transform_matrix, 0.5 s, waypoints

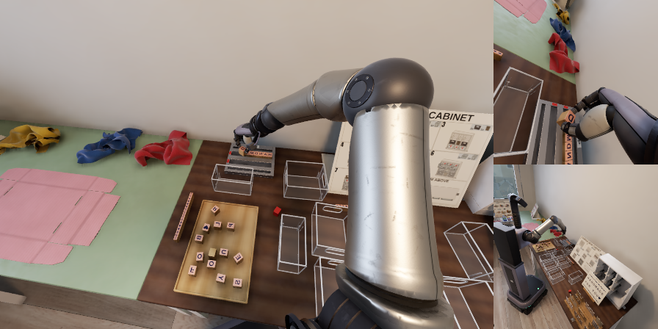R 595 -186 123, 2 2 -100, 89 46 3, 9, tips 13 24 104, 13 53 105, 6 38 53, -8 36 47. Base. Head -20 49. Camera 124 -29 611, 62 -22 -76, -34 -94 0
matrix: -0.458 0.889 0.020 0.595 0.889 0.458 0.023 -0.186 0.012 0.029 -1.000 0.123; gripper: 0.009; thumb: 0.013 0.024 0.104; index: 0.013 0.053 0.105; middle: 0.006 0.038 0.053; ring: -0.008 0.036 0.047
base: 0.000 0.000 0.000
head: -0.349 0.856

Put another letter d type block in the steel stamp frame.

matrix: 0.417 0.908 0.031 0.664 0.909 -0.417 -0.017 -0.199 -0.003 0.035 -0.999 0.084; gripper: 0.000; thumb: 0.014 0.036 0.101; index: 0.015 0.042 0.101
head: -0.346 0.855
